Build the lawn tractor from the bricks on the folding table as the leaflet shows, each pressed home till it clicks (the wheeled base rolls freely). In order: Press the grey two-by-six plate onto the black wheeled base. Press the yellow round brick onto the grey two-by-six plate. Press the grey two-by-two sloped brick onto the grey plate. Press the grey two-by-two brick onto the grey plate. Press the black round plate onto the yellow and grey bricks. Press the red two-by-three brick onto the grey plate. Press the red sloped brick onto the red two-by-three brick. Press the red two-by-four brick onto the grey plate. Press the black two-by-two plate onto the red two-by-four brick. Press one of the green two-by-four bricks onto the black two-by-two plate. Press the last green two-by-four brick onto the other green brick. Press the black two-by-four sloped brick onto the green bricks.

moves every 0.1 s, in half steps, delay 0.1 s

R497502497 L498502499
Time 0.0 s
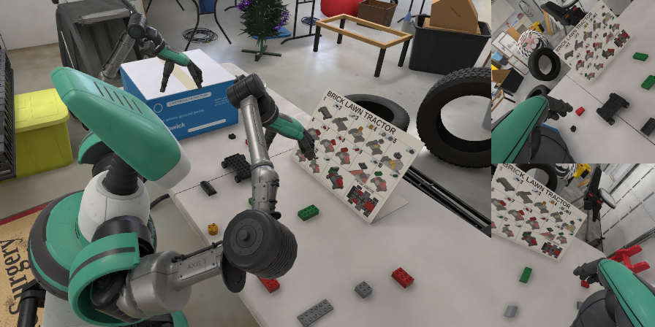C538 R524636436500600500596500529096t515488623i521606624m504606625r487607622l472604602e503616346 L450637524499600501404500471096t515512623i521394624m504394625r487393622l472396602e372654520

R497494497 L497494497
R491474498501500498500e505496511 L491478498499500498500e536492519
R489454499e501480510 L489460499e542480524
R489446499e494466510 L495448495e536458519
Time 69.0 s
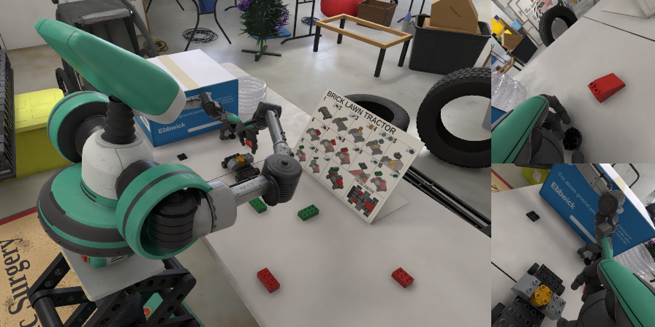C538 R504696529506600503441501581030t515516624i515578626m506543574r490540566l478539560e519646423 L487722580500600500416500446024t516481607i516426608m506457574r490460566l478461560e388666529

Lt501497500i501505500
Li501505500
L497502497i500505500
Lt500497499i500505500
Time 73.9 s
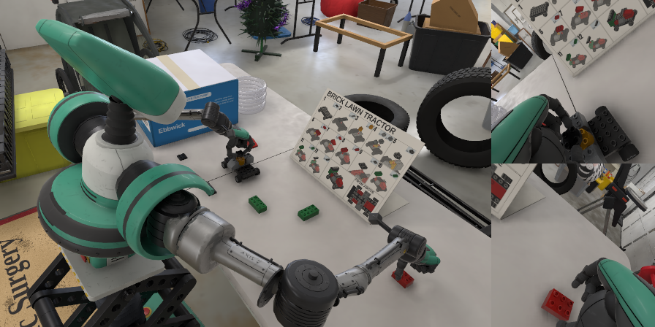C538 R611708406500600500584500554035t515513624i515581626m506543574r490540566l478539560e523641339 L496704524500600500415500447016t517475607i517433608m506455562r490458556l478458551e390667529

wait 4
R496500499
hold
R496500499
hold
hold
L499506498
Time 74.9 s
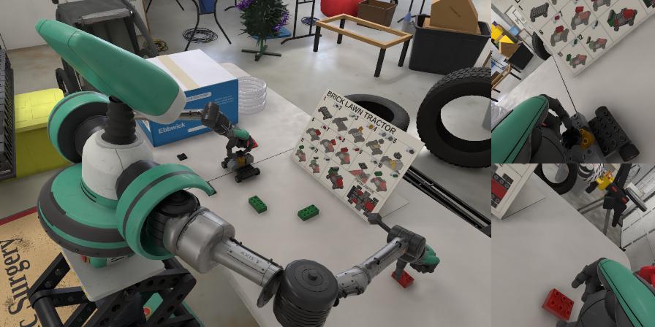C538 R611708406500600500584500554035t515513624i515581626m506543574r490540566l478539560e523641339 L496704524500600500415500447016t517475607i517433608m506455562r490458556l478458551e391667529

L501510496500498500500
L501512496
L499512498
L498510499
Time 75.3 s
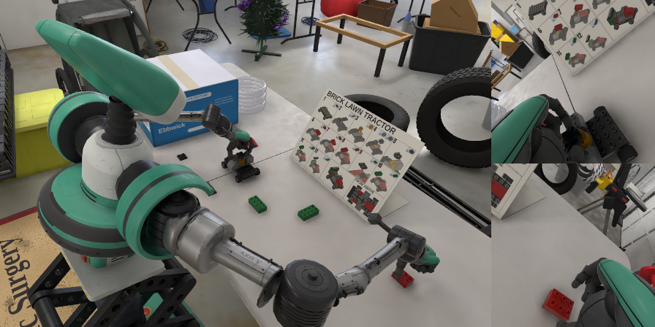C538 R611708406500600500584500554035t515513624i515581626m506543574r490540566l478539560e523641339 L497706523500600500416500446016t517475607i517433608m506455562r490458556l478458551e391668529

L498508499
L498506499
L498506499
L498506499
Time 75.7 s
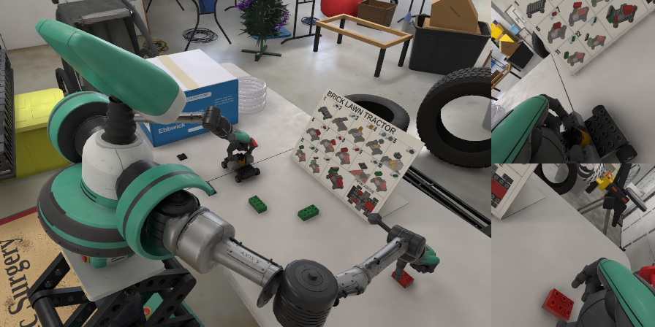C538 R611708406500600500584500554035t515513624i515581626m506543574r490540566l478539560e523641339 L497707523500600500416500446016t517475607i517433608m506455562r490458556l478458551e391669528

L498506499
L498506499
hold
hold
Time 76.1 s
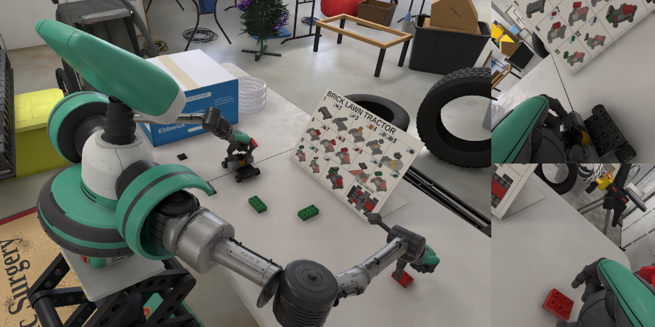C538 R611708406500600500584500554035t515513624i515581626m506543574r490540566l478539560e523641339 L497707523500600501416501446016t517475607i517433608m506455562r490458556l478458551e391669528

hold
L498504499t499497499i501504499r500499500
L498502499t500499500i500501500r500500499
L498500499t500501500i500499500r500501500
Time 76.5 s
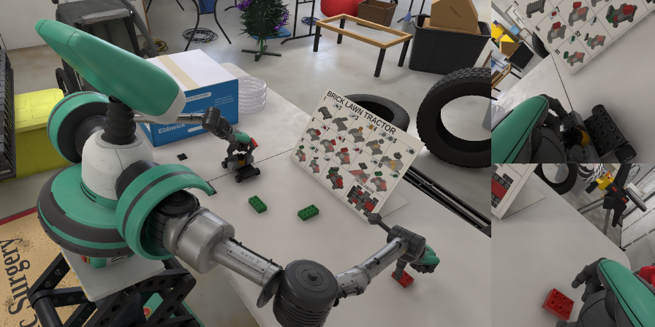C538 R611708406500600500584500554035t515513624i515581626m506543574r490540566l478539560e523641339 L497707523500600501416501446016t517475607i517433608m506455562r490458556l478458551e391669528

Lt500502500i500498500r500501500
Lt500503500i500497500
L498498499t500504500i500497500r500499500
L498494499t499504500i499494500m500501504r500501502l500501503
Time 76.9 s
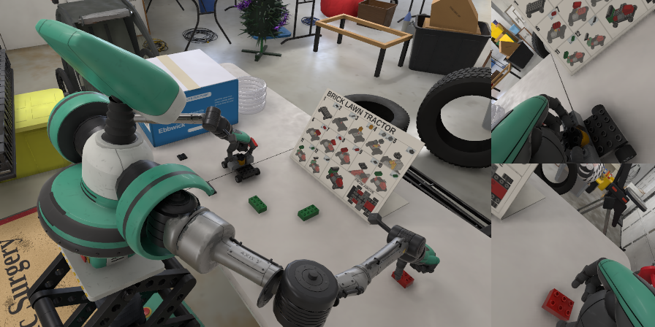C538 R611708406500600500584500554035t515513624i515581626m506543574r490540566l478539560e523641339 L497707523500600500416500446020t517478607i517430608m506455562r490459556l478458551e391669528

L498490499t499502500i499496500m500502507r500501506
L496486499m500501508r500501504l501502506
L496484499m500501507r500500503
L498490499t500499499m500500505r500499504l500500503
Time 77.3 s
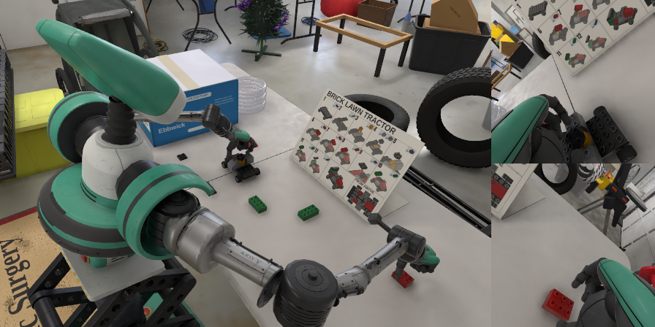C538 R611708406500600500584500554035t515513624i515581626m506543574r490540566l478539560e523641339 L497704523500600500416500446023t516480607i516426608m506457571r490460561l479461556e391668529

Ll500500502
L498500501l500500502
Lm500500501r500500502
hold
Lr500501501l500500501
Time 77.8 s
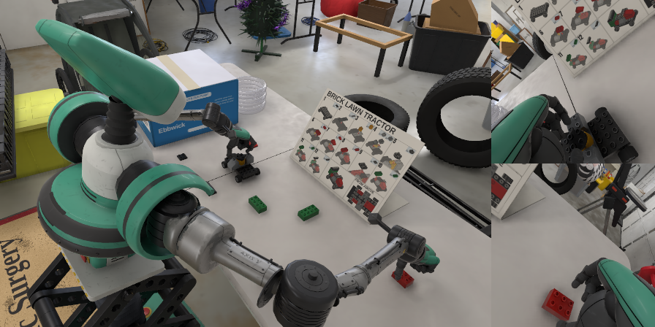C538 R611708406500600500584500554035t515513624i515581626m506543574r490540566l478539560e523641339 L497704523500600500416500446022t516479606i516426608m506457574r490459565l478461559e391668529

Lt501494500i501506500
Lt501489500i501511500
Lt501489500i502512500
Lt501492500i501505500
Lt500499500
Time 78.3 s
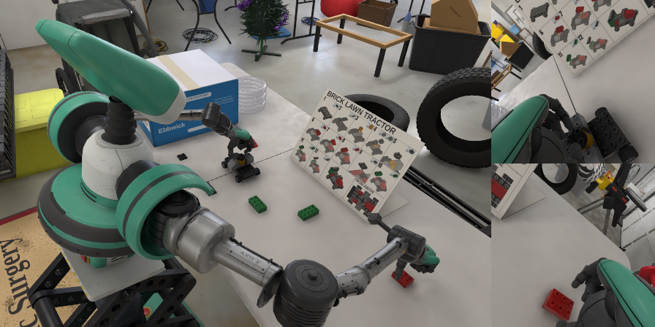C538 R611708406500600500584500554035t515513624i515581626m506543574r490540566l478539560e523641339 L497704523500600500416500446007t517469606i518437608m506457574r490460566l478461560e391668529

Lt499505500i500502499m500500499r500500499l501500499
Lt499506500i500502500m500499500r500500501l501500500
Lt500498500
Lt501496500m500500501r500500501
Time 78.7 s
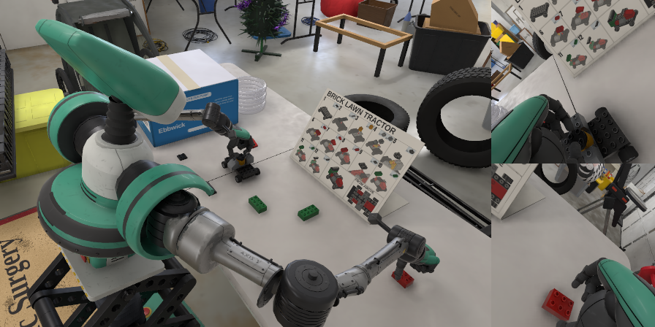C538 R611708406500600500584500554035t515513624i515581626m506543574r490540566l478539560e523641339 L497704523500600500416500446009t517472606i518439608m506456574r490460566l479461559e391668529

Li500501500
Lt500500499i500502499
Lt500498498i500504498m500500498r500500498l500500499
L498502499t500501500i500501500m499500500r500500499l500501500
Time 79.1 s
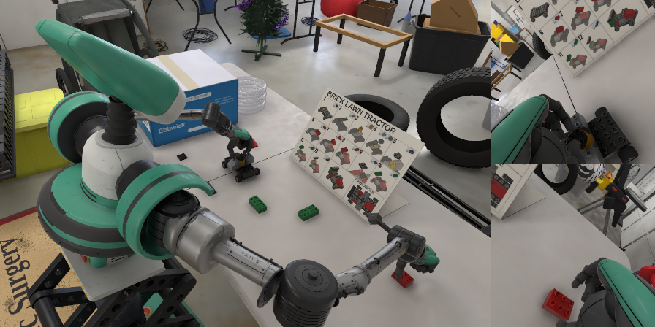C538 R611708406500600500584500554035t515513624i515581626m506543574r490540566l478539560e523641339 L497704523500600500416500446004t518468606i518440607m506457574r490460566l479461559e391668529

L496506501498498501500t500498500i500502500m500500499l500500499
L496510501t500499501i500498501m500500501r500500501l500500501
L496514499500498500500
L498516499
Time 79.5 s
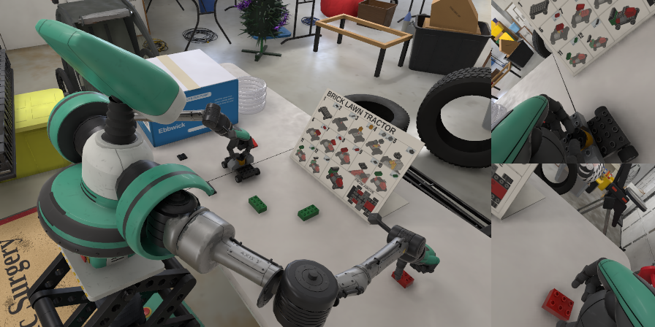C538 R611708406500600500584500554035t515513624i515581626m506543574r490540566l478539560e523641339 L497705524500600500416500445003t518467606i518440607m506457574r490460566l479461560e391668528

L498516499
L496518499i499499501
L496522499t500501501
L496524499t500501502
